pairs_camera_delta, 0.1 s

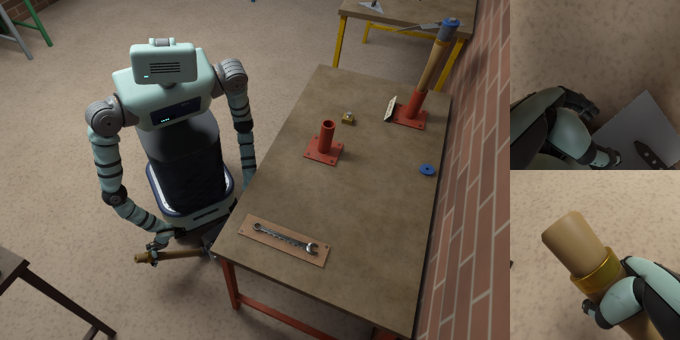R -461 435 1551, 1 99 11, -64 -8 77, 0, tips 13 32 100, 17 49 101, 6 40 102. L -64 233 1687, -63 74 24, -57 -23 -79, 55, tips 13 -5 105, 18 -73 106, 4 -73 105. Base. Camera 1657, -3 -62 -78

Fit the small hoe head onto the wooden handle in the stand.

R: position x=-8 y=+9 z=+7 rotation rx=+1.6 ry=+2.1 rz=-1.7 thumb thumb_x=+2 thumb_y=+26 thumb_z=-13 index index_x=-1 index_y=-10 index_z=-3 middle middle_x=-2 middle_y=-5 middle_z=-2 | L: position x=+0 y=+0 z=+0 grip=+1 thumb thumb_x=+0 thumb_y=+0 thumb_z=+0 index index_x=+0 index_y=+0 index_z=+0 middle middle_x=+0 middle_y=+0 middle_z=+0 | base forward=+0 left=+0 turn_left=+0.0
